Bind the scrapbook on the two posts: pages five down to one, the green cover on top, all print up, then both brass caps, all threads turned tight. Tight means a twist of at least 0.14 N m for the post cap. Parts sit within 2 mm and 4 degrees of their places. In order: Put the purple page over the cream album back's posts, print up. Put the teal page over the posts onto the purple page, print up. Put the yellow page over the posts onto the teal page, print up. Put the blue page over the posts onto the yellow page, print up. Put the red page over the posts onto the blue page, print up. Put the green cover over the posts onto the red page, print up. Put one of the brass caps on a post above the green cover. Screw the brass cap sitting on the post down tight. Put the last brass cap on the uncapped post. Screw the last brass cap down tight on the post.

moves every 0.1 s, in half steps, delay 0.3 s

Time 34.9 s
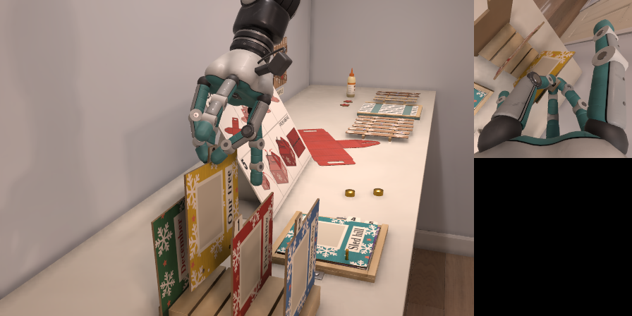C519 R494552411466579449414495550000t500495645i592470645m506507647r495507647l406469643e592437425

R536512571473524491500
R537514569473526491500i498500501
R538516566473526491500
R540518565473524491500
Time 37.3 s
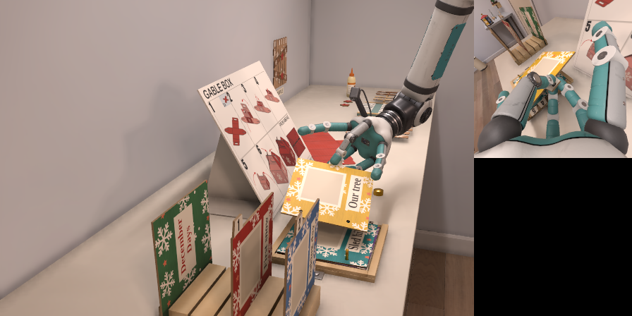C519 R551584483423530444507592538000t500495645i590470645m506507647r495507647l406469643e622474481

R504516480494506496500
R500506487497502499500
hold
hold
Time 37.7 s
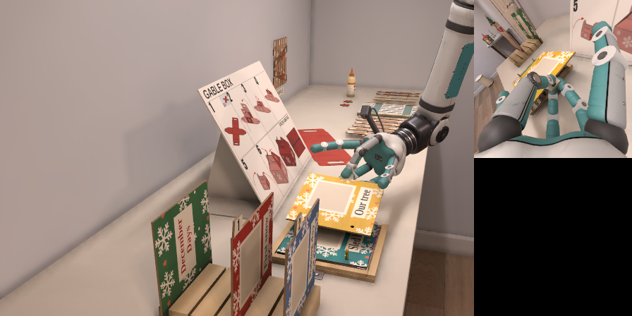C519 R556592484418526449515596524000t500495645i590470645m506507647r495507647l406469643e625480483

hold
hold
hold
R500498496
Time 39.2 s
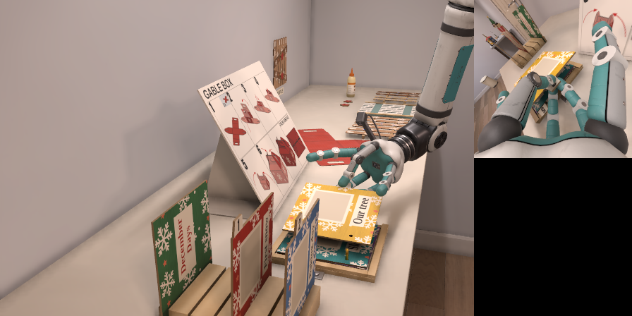C519 R553593477419526447517596522000t500495644i590470645m506507647r495507647l406469643e621480481

R498506492
R500510496
R501514497
R503518496
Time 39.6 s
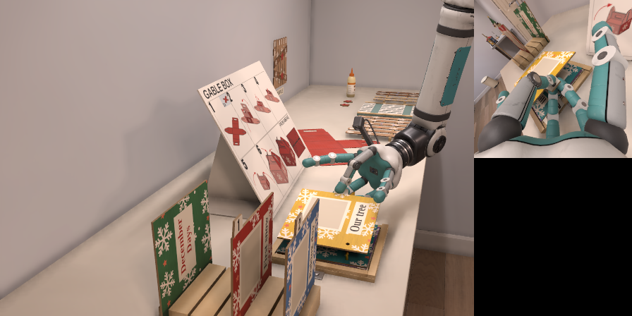C519 R550594470420526446517596522000t500495644i590470645m506507647r495507647l406469643e618480479

R503516496
R502512499
Rt501527477r518475476
R502502499
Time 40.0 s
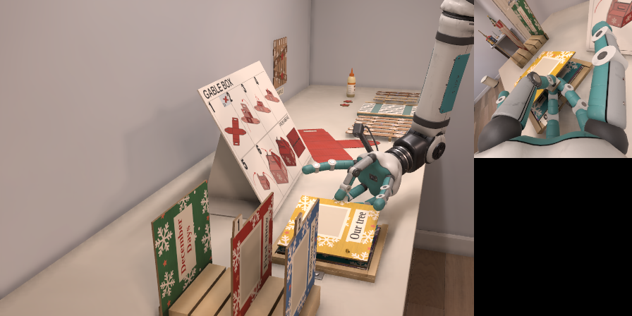C519 R551598470420526446517596522000t500495644i590470645m506507647r495507647l406469643e618483479

hold
hold
R502498499501500497500t501521484m486484485r514480483
R502498499505500496500t500508495m495494496r505493495
R501498497508500489500t500499500m500500499r500501500
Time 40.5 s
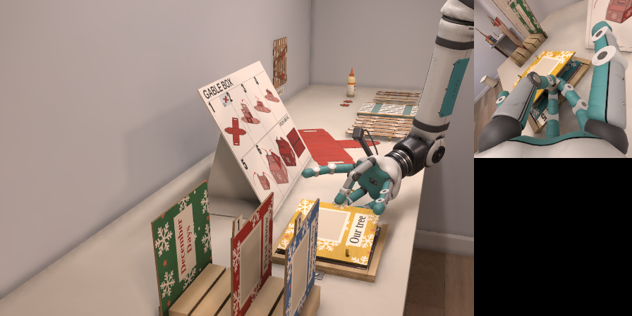C519 R550599470420526446517596522000t500495644i590470645m506507647r495507647l406469643e618485479

R501500497510500484500m500500499
R499500498513500481500m500500499r500500499
R501502497515500480500t500500499r500500499
R501500497509500487500t500497499m501501499r499501499
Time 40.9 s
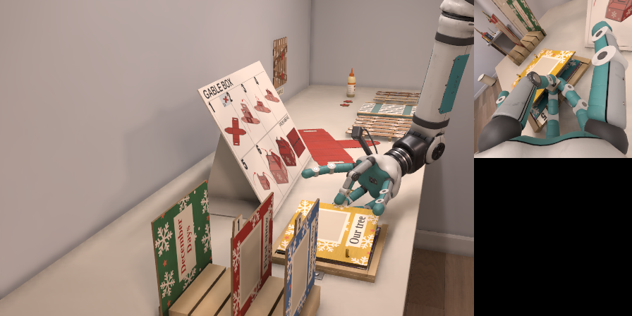C519 R551599470421531447521595524003t500494645i590470645m507509648r494509648l406469643e617482478

Rt500493500i508498496m502503499r497503499l494498496
Rt500491501i513496492m501502499l490497493
Rt500495502i516495489r498502500l487496490
Ri514495489l490497492
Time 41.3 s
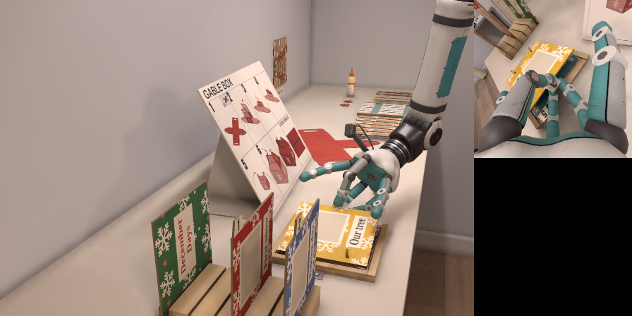C519 R550600470426545451533589532006t500492644i590470645m508510647r493510648l406469643e615475477

Ri510497492l491497493
R504498505t500499501i507498495m501501500l494498495
R511498513
R518496523503500496500
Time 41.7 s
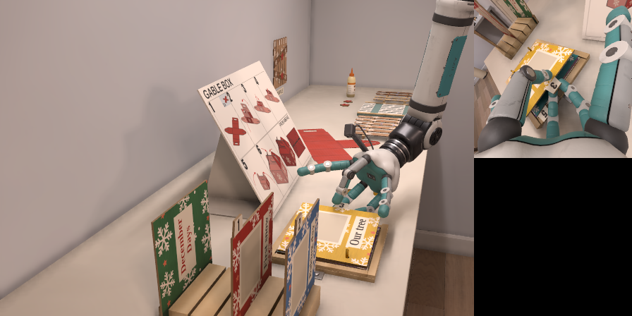C519 R550600470426545451533589532014t500485646i606465635m509512647r491512647l394466634e615475477

R524490531505498493500i500500499
R523478525513492494500i502499498
R516468506521482497500i503499497
R504458480527472500500
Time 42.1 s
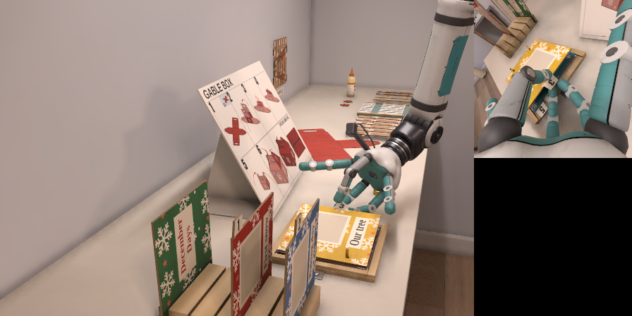C519 R552600472426546451534588533016t500484647i611464631m510513647r491513647l388464630e617474478

R489452454531466505500i502500498
R477448433533460509500
R470446419535456512500i502499498
R466444412536454514500
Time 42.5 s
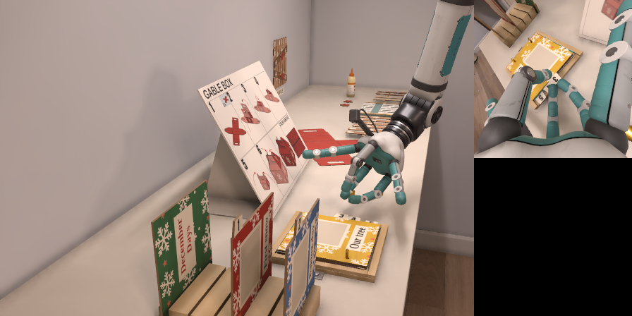C519 R556595474433555449531582549016t500484647i612464630m510513647r491513647l388464630e617464477

R465444408534452515500
R464446406534452515500i501500499
R464446406534454515500
R462446407534454515500
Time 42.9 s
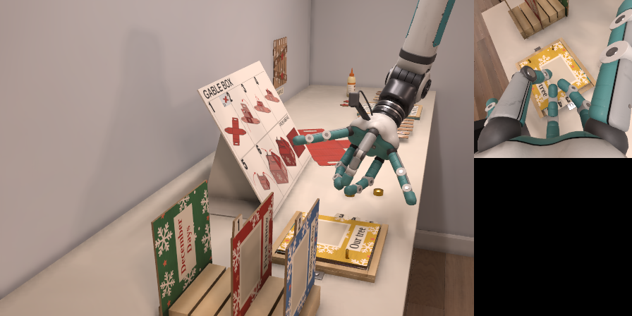C519 R550584458445564446505567574016t500484647i612463630m510513647r491513647l388464630e610448466

R462446407532454516500
R464448406532454516500
R464450406532452516500
R463450405534452515500
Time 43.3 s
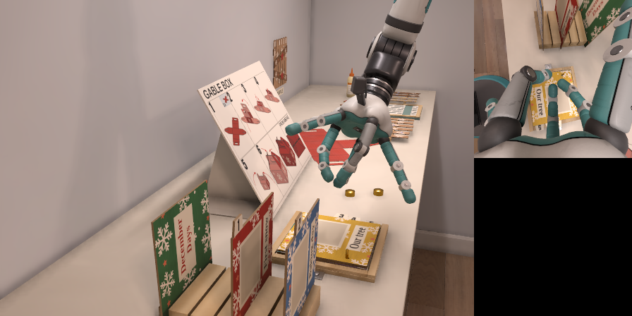C519 R542573438457573446470545584016t500484647i613463629m510513647r491513647l388464630e604434448

R463452405534454515500
R465456408531456514500
R466466414528458513500
R471478425526462512500
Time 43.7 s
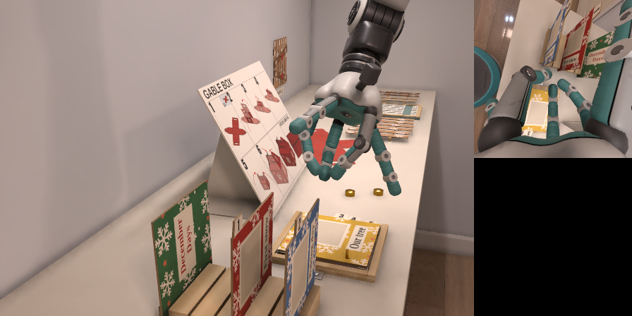C519 R534562418466581452437519576016t500484647i613463629m510513647r491513647l388464630e603423430

R477492438521468512500
R482504453516476510500
R491516471512484506500
R498518486505492502500
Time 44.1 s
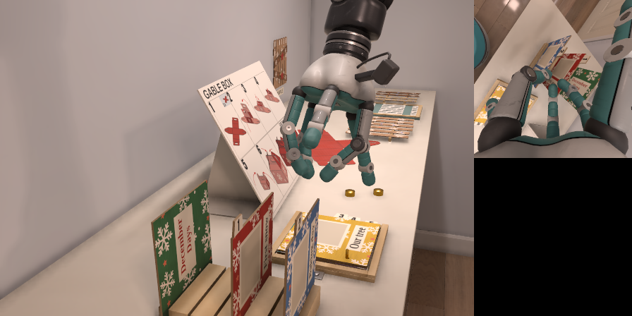C519 R526555399472588462416497554016t500484647i613463629m510513647r491513647l388464630e604418415

R500510496
hold
hold
hold
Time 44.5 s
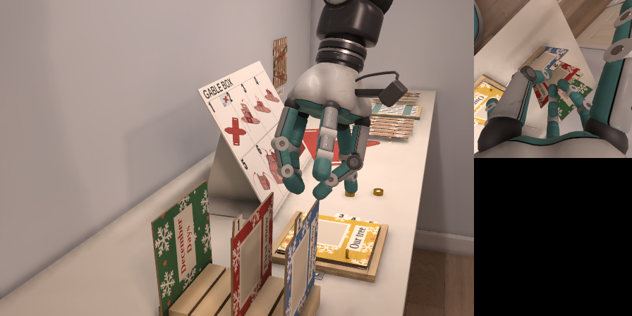C519 R523558391473590466410488542016t500484647i613463629m510513647r491513647l388464630e601420410

hold
hold
R504498503
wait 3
R502522504501500502500
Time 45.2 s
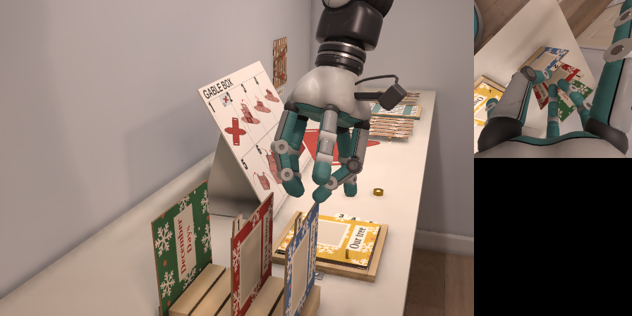C519 R523559392473590466410488542016t500484647i613463629m510513647r491513647l388464630e601420410

R501548506
R501558506
R502552504
R503532501
R504512500
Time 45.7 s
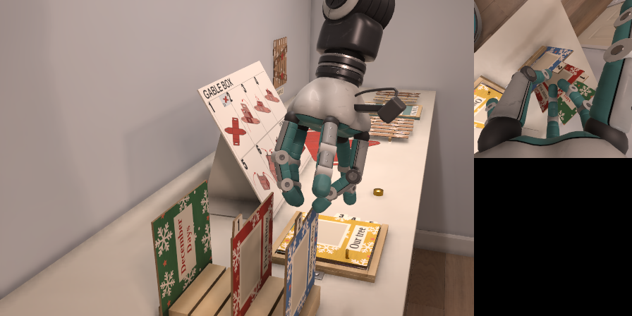C519 R523564392472590466410488542016t500484647i613463629m510513647r491513647l388464630e598424410

R503502501
R503500501
hold
Rt500503500m499499500r502498500
